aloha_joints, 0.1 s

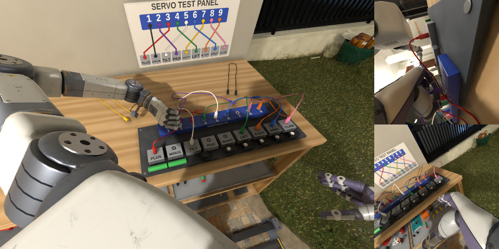R joints 14 67 -25 128 -91 40 -130, 426 -143 106, -21 82 -53, 98 15 -15, 96, tips 15 -12 123, 21 106 124, 4 106 125, -13 107 122, -28 104 102. L joints 40 92 -73 103 -10 60 -9, 414 331 55, 70 -57 -42, 61 79 -5, 1, tips 16 -35 106, 19 -57 108, 7 -45 63, -10 -43 55, -22 -42 51. Torso joints 618. Base. Head 40 50. Camera 109 49 525, 49 41 -77, 64 -77 0
[0.698, 1.607, -1.266, 1.805, -0.169, 1.039, -0.160, 0.01, 0.016, -0.035, 0.106, 0.019, -0.057, 0.108, 0.007, -0.045, 0.063, -0.010, -0.043, 0.055, -0.022, -0.042, 0.051, 0.240, 1.169, -0.429, 2.226, -1.592, 0.704, -2.261, 1.00, 0.015, -0.012, 0.123, 0.021, 0.106, 0.124, 0.004, 0.106, 0.125, -0.013, 0.107, 0.122, -0.028, 0.104, 0.102, 0.618, 0.000, 0.000, 0.000, 0.696, 0.874]

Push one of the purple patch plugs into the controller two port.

[0.696, 1.600, -1.268, 1.796, -0.170, 1.040, -0.164, 0.01, 0.020, -0.051, 0.097, 0.022, -0.041, 0.098, 0.007, -0.045, 0.063, -0.011, -0.043, 0.055, -0.021, -0.042, 0.051, 0.242, 1.168, -0.430, 2.225, -1.593, 0.706, -2.259, 1.00, 0.015, -0.012, 0.123, 0.021, 0.106, 0.124, 0.004, 0.106, 0.125, -0.013, 0.107, 0.122, -0.028, 0.104, 0.102, 0.618, 0.000, 0.000, 0.000, 0.694, 0.873]
